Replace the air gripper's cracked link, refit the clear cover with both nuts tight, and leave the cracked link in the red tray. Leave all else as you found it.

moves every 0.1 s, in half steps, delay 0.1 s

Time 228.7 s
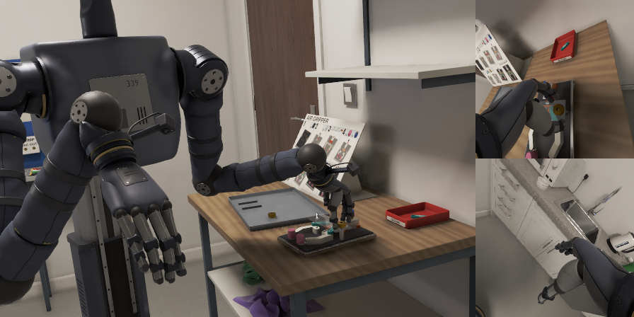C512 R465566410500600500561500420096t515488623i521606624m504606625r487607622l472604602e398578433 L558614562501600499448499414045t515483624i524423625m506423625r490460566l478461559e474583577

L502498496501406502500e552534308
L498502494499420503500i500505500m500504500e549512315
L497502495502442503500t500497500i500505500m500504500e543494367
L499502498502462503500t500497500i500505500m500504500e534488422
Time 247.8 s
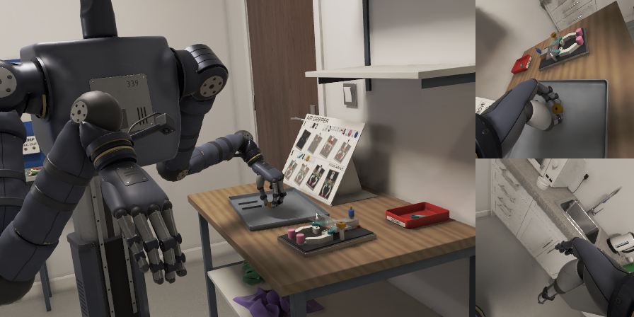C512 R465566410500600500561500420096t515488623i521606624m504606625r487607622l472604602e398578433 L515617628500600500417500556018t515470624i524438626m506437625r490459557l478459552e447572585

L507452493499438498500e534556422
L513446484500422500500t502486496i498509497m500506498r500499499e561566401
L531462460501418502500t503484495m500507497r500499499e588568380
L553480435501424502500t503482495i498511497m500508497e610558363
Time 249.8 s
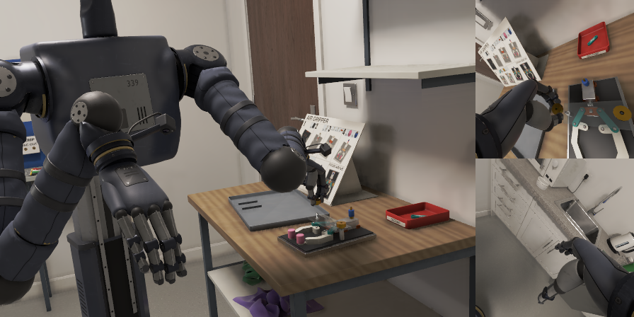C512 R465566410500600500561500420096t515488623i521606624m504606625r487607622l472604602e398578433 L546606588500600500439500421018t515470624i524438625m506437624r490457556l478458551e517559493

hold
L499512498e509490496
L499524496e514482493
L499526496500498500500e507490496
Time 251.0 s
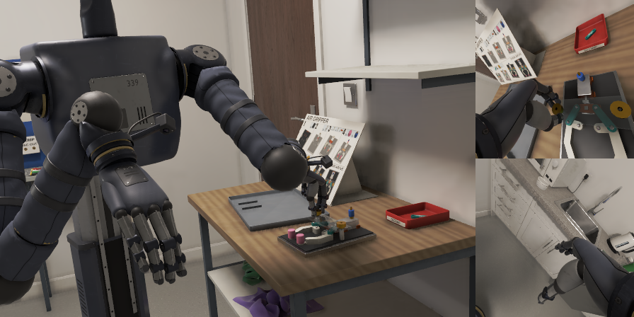C512 R465566410500600500561500420096t515488623i521606624m504606625r487607622l472604602e398578433 L546614587500600500439500421018t515470624i524438625m506437624r490457556l478458551e518558492

Le486514500
Le459536504
Le439550510
Le431552515
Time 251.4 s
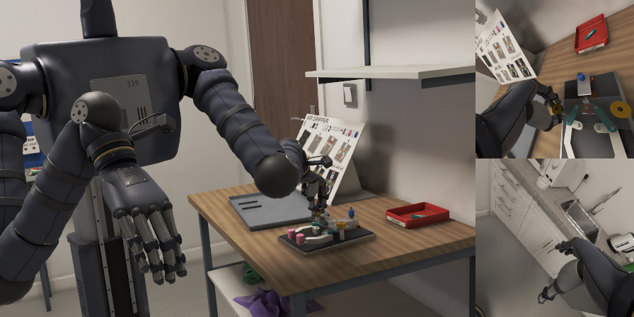C512 R465566409500600500561500420096t515488623i521606624m504606625r487607622l472604602e398578433 L546614587500600500439500421018t515470624i524438625m506437624r490457556l478458551e510564493

Le430552521
Le430550525
Le432546531
Le447534526
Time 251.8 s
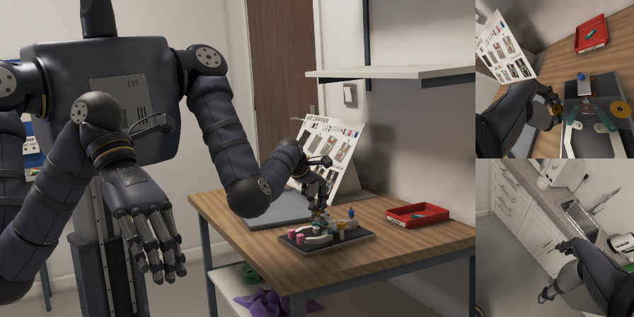C512 R465566410500600500561500420096t515488623i521606624m504606625r487607622l472604602e398578433 L546614587499600500439500421018t515470624i524438625m506437624r490457556l478458551e499573497

Lt502486496
Lt502487497
hold
hold
L502500499499504498500t502487496
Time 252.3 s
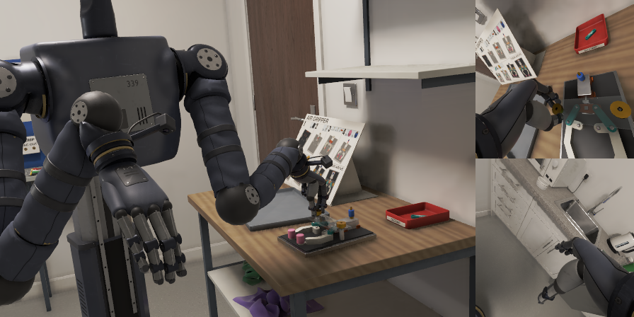C512 R465566409500600500561500420096t515488623i521606624m504606625r487607622l472604602e398578433 L546614587500600500439500421017t515470624i524438625m506437624r490457556l478458551e492577501

L502500499499514498500e497504507
L500500500500530500500t502486496e501506512
L500500500500554500500t501487497e505514525
L500500500500574500500e516518542
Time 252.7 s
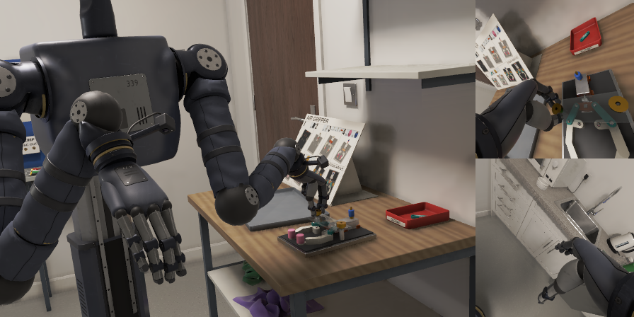C512 R465566410500600500561500420096t515488623i521606624m504606625r487607622l472604602e398578433 L546614587500600500431500428017t515470624i524438625m506437624r490457556l478458551e492578502

L500500500500582500500e532518551
L500500500500582500500e544514555
L500500500500566500500e547506545
L502500499500548500500t502486496e530504538
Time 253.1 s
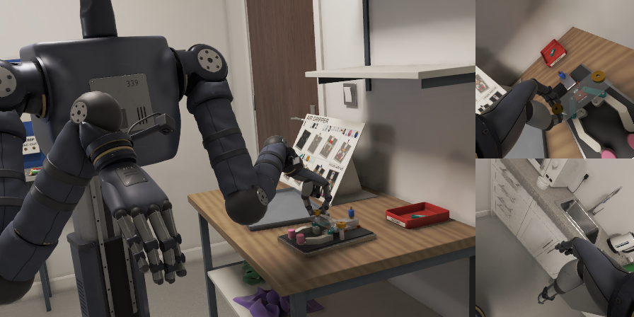C512 R465566410500600500561500420096t515488623i521606624m504606625r487607622l472604602e398578433 L546614587500600500403500477017t515470625i524438626m506437625r490457556l478458551e498581512

L502500499500530500500
L500500500500518500500t502484495i498509497m500506498
Lt502482494m500507498
L502500499500502500500t502485495m500506498
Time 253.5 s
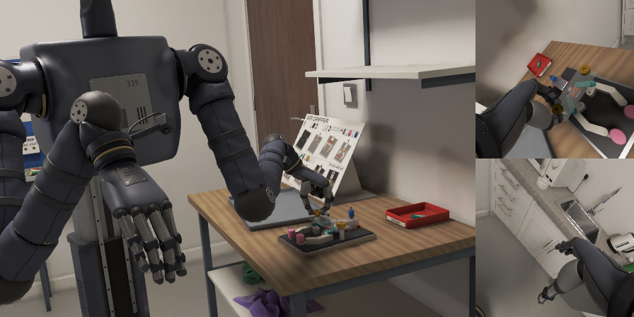C512 R465566410500600500561500420096t515488623i521606624m504606625r487607622l472604602e398578433 L546614587500600500400500503017t515470625i524438625m506437625r490457556l478458551e501582518

Lt501488496i499508498m500505498
Lt501486496
Lt502483495i498509498m500506498
Lt502481494i498509497e475512510
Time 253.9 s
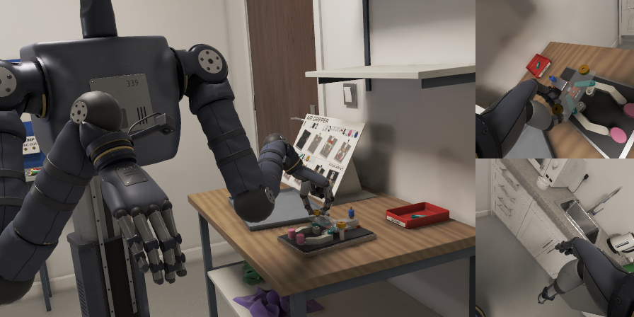C512 R465566410500600500561500420096t515488623i521606624m504606625r487607622l472604602e398578433 L546614587500600500400500504017t515470624i524439626m506437625r490457556l478458551e501583519

Le448522523
Le435524529
Lt502484495i499508497m500505498e435520532
Lt501487496i499506498m500504498e439516534
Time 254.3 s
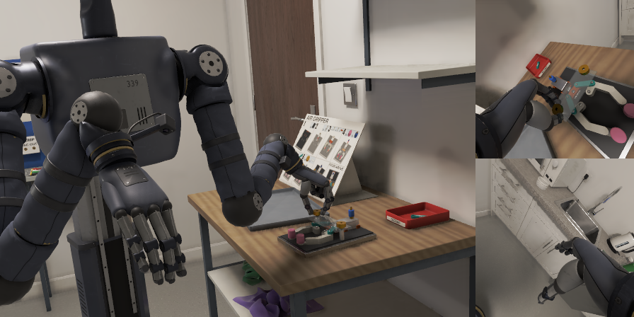C512 R465566410500600500561500420096t515488623i521606624m504606625r487607622l472604602e398578433 L546614587500600500400500504017t515470624i524439626m506438625r490457556l478458551e492586523

hold
hold
hold
Lt501485495i498508497m500505498e492502506
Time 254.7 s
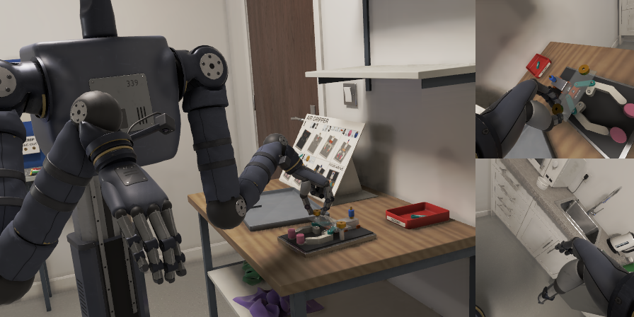C512 R465566410500600500561500420096t515488623i521606624m504606625r487607622l472604602e398578433 L546614587500600500400500504018t515470624i524438625m506437625r490457556l478458551e485588527

Lt502483495m500506498e475506517
Lt502481494i498509497e460508527
L502498499t502486496i499506498m500504498e453506534
Le457504534
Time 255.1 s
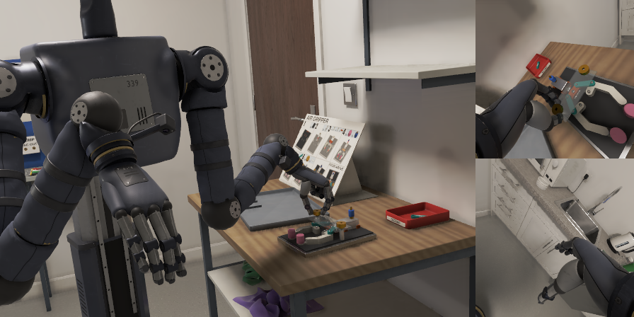C512 R465566410500600500561500420096t515488623i521606624m504606625r487607622l472604602e398578433 L546614587500600500400500504017t515470624i524439625m506437625r490457556l478458551e480589530

hold
Lt502484495i499508498m500505498
Lt501486496i499507498
Lt502484495i498508498
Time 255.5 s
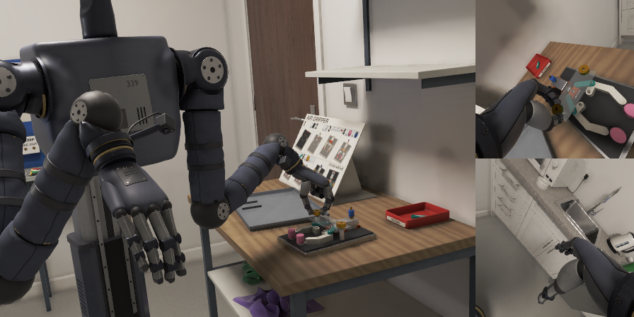C512 R465566410500600500561500420096t515488623i521606624m504606625r487607622l472604602e398578433 L546614587500600500400500504017t515470624i524439625m506437624r490457556l478458551e474590535

Lt502482494m500506498
L502498499499502498500t502481494i498509497
L500498500500512500500e509500506
L500500500500522500500e522500507
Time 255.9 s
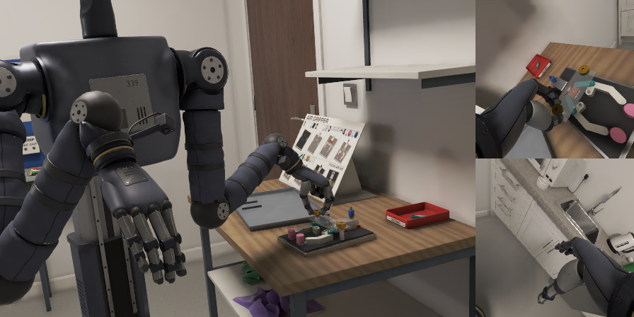C512 R465566410500600500561500420096t515488623i521606624m504606625r487607622l472604602e398578433 L546614587500600500400500505017t515470624i524439626m506437625r490457556l478458551e474590535

L502500499500532500500e533500509
L502500499500538500500e541500514
L502498499500538500500e538500518
L502498499500534500500
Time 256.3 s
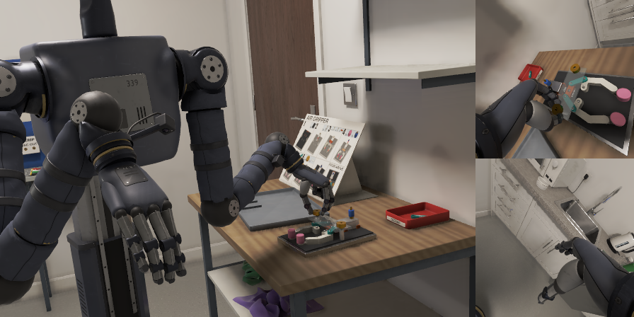C512 R465566410500600500561500420096t515488623i521606624m504606625r487607622l472604602e398578433 L546614587500600500404500529017t515470624i524439625m506437625r490457556l478458551e480590537

L502500499500528500500
L500500500500520500500
L502498499500510500500
Lt501484495i499507498
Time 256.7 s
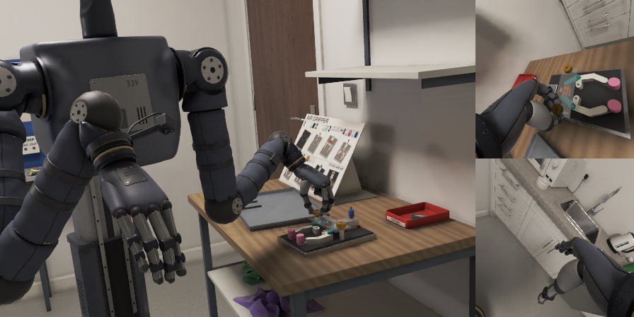C512 R465566410500600500561500420096t515488623i521606624m504606625r487607622l472604602e398578433 L546614587500600500411501546017t516470624i524439625m506438625r490457556l478458551e482590542

Lt501486496i499506498m500504498
Lt501484495i499507498m499505498
L502500499500502500500t501481494i498509497m499506497
L502500499500512500500
L502500499500526500500m500506498
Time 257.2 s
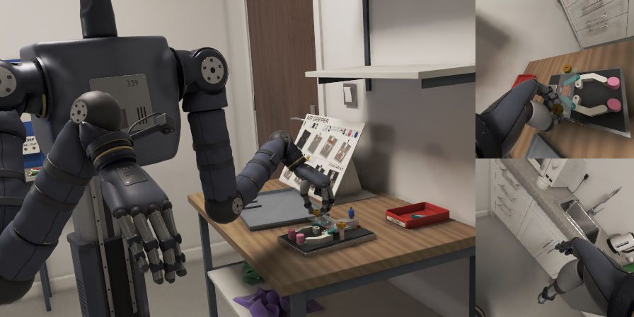C512 R465566410500600500561500420096t515488623i521606624m504606625r487607622l472604602e398578433 L546614587500600500412500548017t515470624i524439625m505438624r490457556l478458551e482590544

L502500499500550500500e482496573
L503498501500572500500e461486621
L504498499500592500500e457466657
L503500498500606500500e472442676
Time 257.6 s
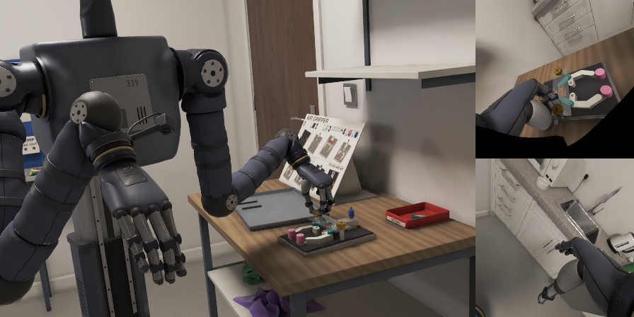C512 R465566409500600500561500420096t515488623i521606624m504606625r487607622l472604602e398578433 L546614587500600500433500574017t516471624i524439625m506438624r490457556l478458551e478589558

L502500499499612498500e497418674
L502500499499612498500e524400660
L503500498500612500500e551386639
L502500499498612501500t498481494m500504498e574382614
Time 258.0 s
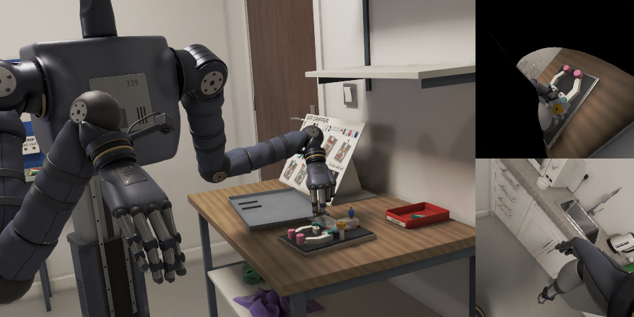C512 R465566410500600500561500420096t515488623i521606624m504606625r487607622l472604602e398578433 L546614587501600501507499600017t517471624i524439625m506439624r490457556l478458551e477573594

L502500499498612501500e584400574
L501500497500612500500e585414544
L502500496500612500500
L501500497498610501500
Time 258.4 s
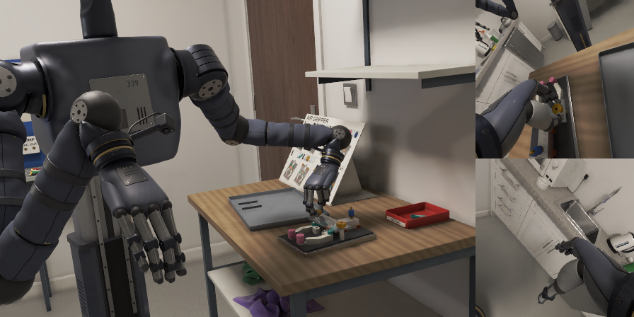C512 R465566410500600500561500420096t515488623i521606624m504606625r487607622l472604602e398578433 L546614588501600501578499562017t516470624i524438625m506438624r490457556l478458551e493551612

L501500497498600501500
L501500497500588500500
L501500497500570500500
L501500497500550500500t499486496i499508498
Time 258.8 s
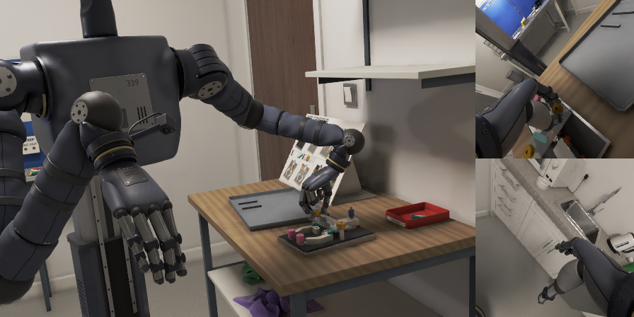C512 R465566410500600500561500420096t515488623i521606624m504606625r487607622l472604602e398578433 L546614588500600500600500493017t516470624i524438626m506438624r490457556l478458551e505542613

L501500497500532500500t500495498i500503499m500502499
L501500497500520500500t500501500i500499500m500499500
L501500497500502500500t500502500i499498500m500498500
L502498499500482500500t499503500i499497500m500497500
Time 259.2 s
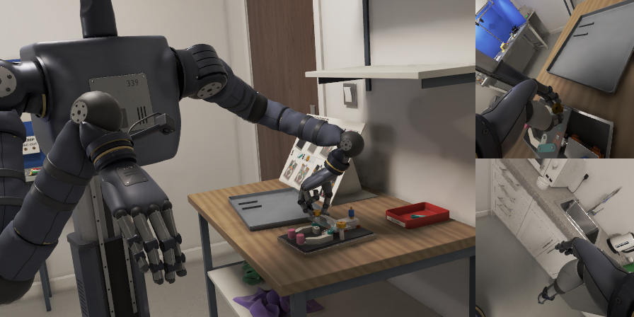C512 R465566410500600500561500420096t515488623i521606624m504606625r487607622l472604602e398578433 L546614587500600500594500466020t516471624i525436626m506436625r490457556l478458551e508539613

L500498500499454498500t500504500i499497500m500496500
L500498500499430498500t500511500i500488499m500489500r500501502l500501501
L498498501500410500500i500486499r500502506l501502505e463532499
L501498502500396500500t499507500i500491499r500501505l500501504
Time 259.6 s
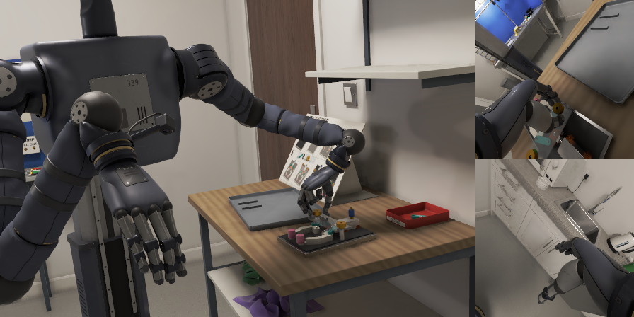C512 R465566409500600500561500420096t515488623i521606624m504606625r487607622l472604602e398578433 L547614587500600500600500506036t516478624i524427625m506428625r490458557l478459552e502544613

L501500502500390500500i500498500m501497501r500501503l500501503
L498500501499390498500i500502500r500502503l500500502
L498500501499390498500r500502504
L497500499500390500500r500501503l501500502
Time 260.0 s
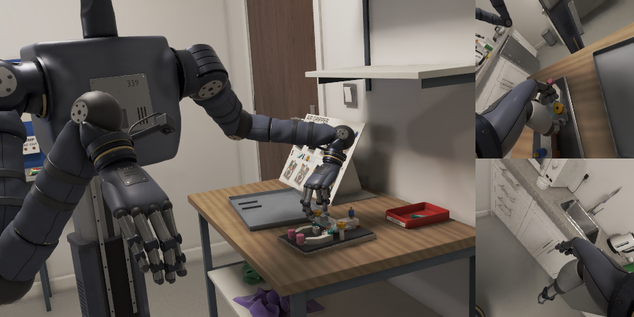C512 R466566410500600500561500420096t515488623i521606624m504606625r487607622l472604602e398578433 L547614587500600500564500577045t515483624i524423625m506423626r490460562l478460556e487553611

L499500498500388500500
L500500500499388498500r500499501l500500502
L498500501499390498500r500499501
L498500501500390500500r500499501l500500501
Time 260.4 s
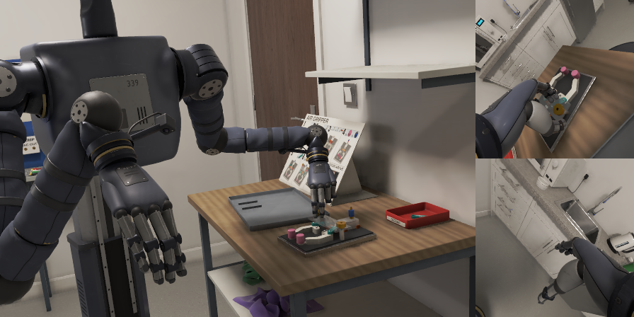C512 R465566410500600500561500420096t515488623i521606624m504606625r487607622l472604602e398578433 L547614588500600500485500599045t515483624i524423625m507423626r490460565l478460558e466562605

L500498500502390499500
L501498497502390499500l501501501
L501500497501394497500
L501500497501398497500e444528432
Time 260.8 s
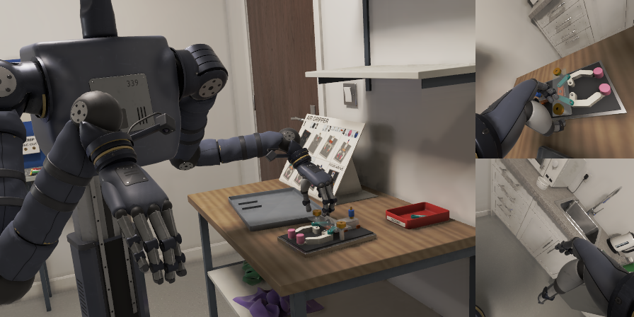C512 R465566410500600500561500420096t515488623i521606624m504606625r487607622l472604602e398578433 L546614588499600500423499564045t515483624i524423625m507423626r490460566l478461559e452567595

L501500497500398500500e459514453
L502500499500400500500e476512461
L502498499502398499500e496522459
L501500497503394501500e518532462
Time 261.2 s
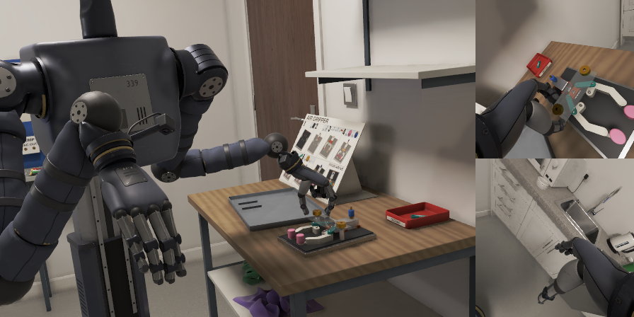C512 R465566410500600500561500420096t515488623i521606624m504606625r487607622l472604602e398578433 L546614588500600499400500493045t515483624i524423625m507423626r490460566l479461560e443571584

L502500496503390501500e543534474
L504498499502390499500e568530493
L504498502503388501500e587532497
L502498503501388502500e602544465
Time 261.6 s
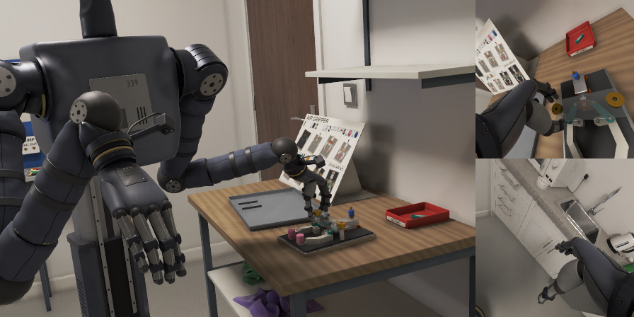C512 R465566409500600500561500420096t515488623i521606624m504606625r487607622l472604602e398578433 L546614587501600499437500423045t515483624i524423625m507423626r490460566l479461560e450578578

L503496501501396502500
L502498496501412502500
L502498499501422502500e585532404
L502498503501424502500t500495500i500504500m500506499e597526357
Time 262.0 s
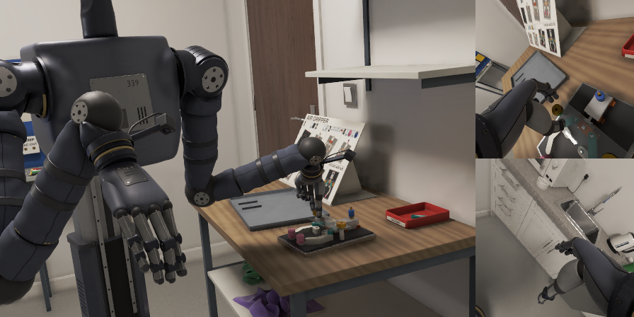C512 R466566410500600500561500420096t515488623i521606624m504606625r487607622l472604602e398578433 L546614588502600499507499400045t515483624i524423625m507423626r490460566l479461560e469587566

L500500500499420503500e612508337
L499502496501424504500i500504500m500505500e611488365
L499502496501440504500t500496500i500504500m500504500e587480415
L500502500501462502500i500504500m500504500e556482455
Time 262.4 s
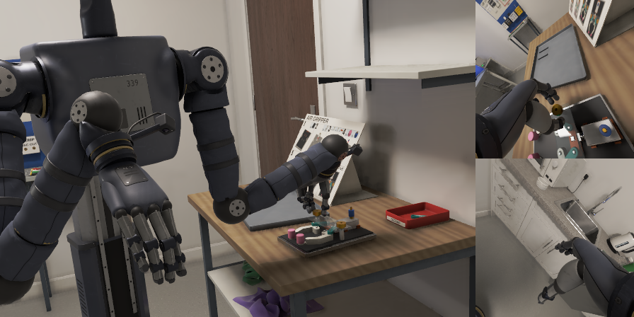C512 R465566409500600500561500420096t515488623i521606624m504606625r487607622l472604602e398578433 L546614588501600500561499420036t515479624i524427625m507429625r490460566l479461560e490589536

L499500503501482502500t500497500i500504500m500505500
Lt500496500i500504500m500504500
Lt500496500i500504500m500504500
Lt500496500i500504500m500505500
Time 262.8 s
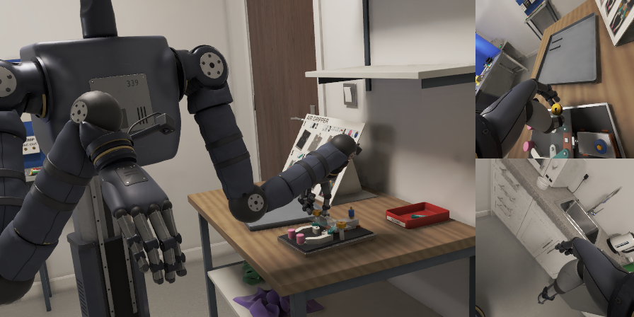C512 R465566410500600500561500420096t515488623i521606624m504606625r487607622l472604602e398578433 L546614588500600500574500433026t515474624i524433625m507435625r490460566l479461560e498586530

Lt500496500i500504500
L500498500500502500500t500501500i500504500m500499500
L500500500500512500500t500501500i500504500m500499500e493500490
L500500500500524500500t500497499i499500500m500502499
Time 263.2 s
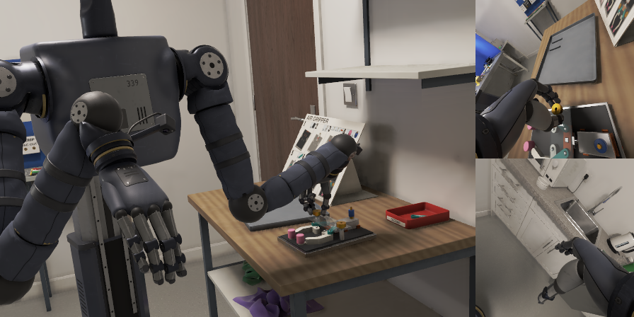C512 R465566410500600500561500420096t515488623i521606624m504606625r487607622l472604602e398578433 L546614588500600500573500431022t515473625i524437625m507436626r490460566l479461560e497587530

L502500499500544500500t501490498i499503499m500506498r500500499l500499499
L502500499502562499500t501488497i499504498m499507498r500500497l501500497e423520535
L501498502502580499500t500488497i499506498m499507498l501500497e389522589
L501498502500596500500t500488497i499506498m500508497r500500497l501500497e372510639
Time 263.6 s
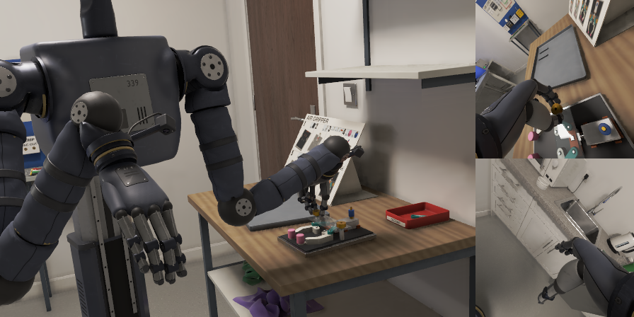C512 R465566409500600500561500420096t515488623i521606624m504606625r487607622l472604602e398578433 L547614587500600501549500413019t516470624i523437625m506436625r490460565l479461559e488589532

L501498502500602500500t500487496i499506498r500500497l500500497e372484668
L500498500499600498500t501484495i499506498m500509496r500500497e385456669
L500500500497602499500t501482495i499507498r500500497l500500498e399434655
L500500500498606501500m500509496r500500497l500499498e410422631
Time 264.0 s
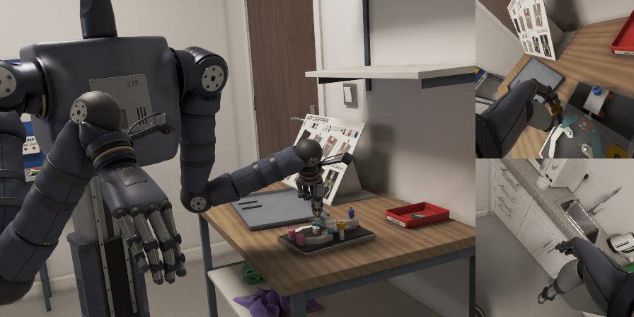C512 R465566410500600500561500420096t515488623i521606624m504606625r487607622l472604602e398578433 L546614588500600501470501405017t516470624i523438625m506438625r490460560l479461555e457582573

L500498500500608500500t500483495l500499498
L502500499499608498500r500499498l500499498e441394617
L502500499499608498500e465382616
L502500499499610498500
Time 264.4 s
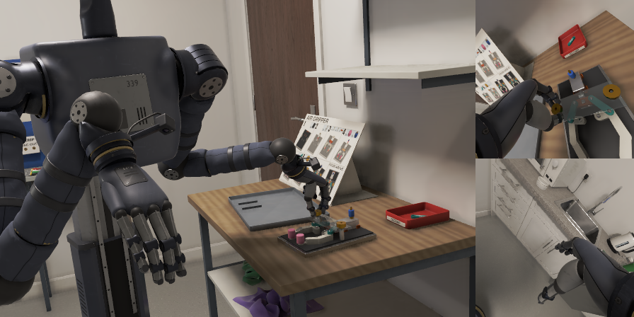C512 R465566410500600500561500420096t515488623i521606624m504606625r487607622l472604602e398578433 L546614587499600501415500447017t516470624i524438625m506437625r491460558l479460552e446567592

L500500500497600499500t499484495m500510496r499499499l500499499e525368609
L501500502497580499500e528418563
L503500501499568498500e518470524
L503500501499568498500t500484495r500498499e521492513
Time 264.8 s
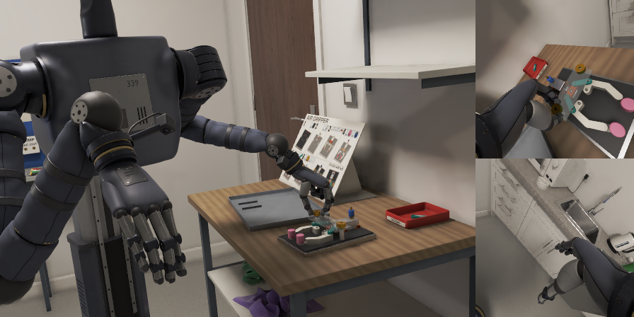C512 R465566410500600500561500420096t515488623i521606624m504606625r487607622l472604602e398578433 L546614587499600500401499516017t515470624i524438625m506437625r490459557l478459551e449543613

L503500501500570500500e531496513
L503500501500574500500e538506510
L503500501500580500500e541534496
L503500501500594500500e553564479
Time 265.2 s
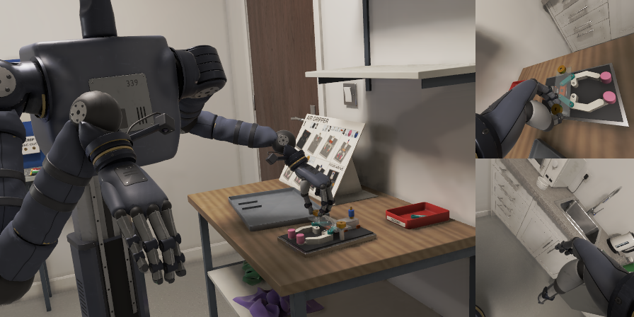C512 R465566410500600500561500420096t515488623i521606624m504606625r487607622l472604602e398578433 L546614588500600501423499563017t515470624i524439625m506437625r490457556l478459551e455542615

L503500501500604500500e574576470
L504500499500608500500e589556478
L504500499500610500500
L504500499501610502500
